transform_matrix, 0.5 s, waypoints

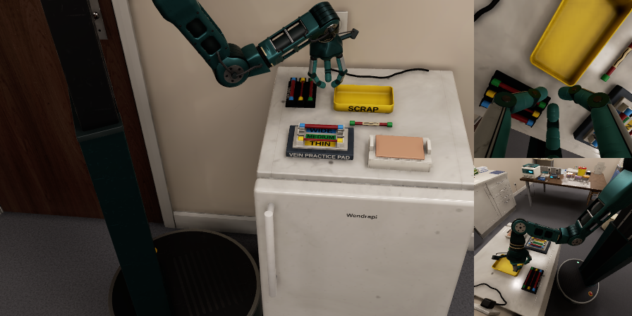R 530 24 81, 7 -6 -100, -41 -91 2, 19, tips 0 -18 152, 16 9 152, -15 9 152. Base. Camera -78 -1205 987, 19 73 -66, 95 -31 -7
matrix: 0.909 -0.411 0.073 0.530 -0.408 -0.911 -0.058 0.024 0.090 0.023 -0.996 0.081; gripper: 0.019; thumb: 0.000 -0.018 0.152; index: 0.016 0.009 0.152; middle: -0.015 0.009 0.152
base: 0.000 0.000 0.000

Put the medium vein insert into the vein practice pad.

matrix: 0.993 0.051 0.104 0.499 0.056 -0.997 -0.049 0.088 0.101 0.054 -0.993 0.077; thumb: 0.000 -0.018 0.153; index: 0.015 0.008 0.152
base: 0.000 0.000 -0.001
